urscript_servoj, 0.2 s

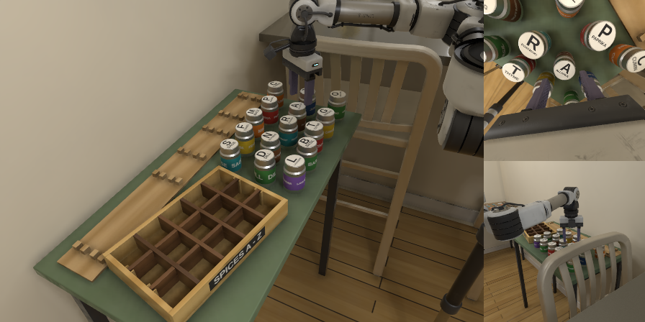R joints 86 93 -82 112 -84 96 -31, 633 -230 112, 0 -1 -100, 84 -54 0, 58. Torso joints 586. Base. Camera 297 578 585, 44 -65 -62, -86 -51 -7
servoj([1.5068, 1.6316, -1.4315, 1.9590, -1.4694, 1.6836, -0.5407])
rq_move(120)
set_torso([0.586])
set_base([0.000, 0.000, 0.0000])

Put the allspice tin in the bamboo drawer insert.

servoj([1.4920, 1.6138, -1.4613, 1.9584, -1.4969, 1.6630, -0.5305])
set_base([0.000, 0.000, -0.0001])
